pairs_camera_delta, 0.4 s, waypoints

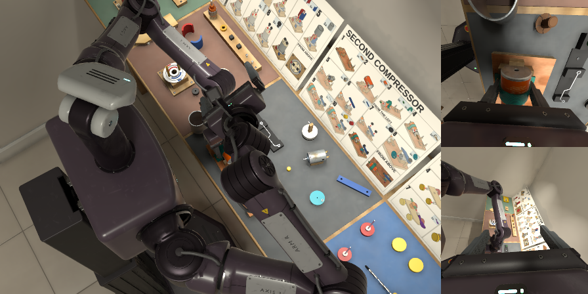R 14 -129 1089, -16 -60 78, 77 -57 -28, 110. L 23 5 1597, 16 53 84, 86 -48 14, 59. Base. Camera 1516, -7 -39 -92

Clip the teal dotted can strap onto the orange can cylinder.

R: position x=+0 y=+0 z=+0 | L: position x=+0 y=+0 z=+0 rotation rx=+0.1 ry=-0.1 rz=+0.1 grip=+15 | base forward=+0 left=+0 turn_left=+0.0
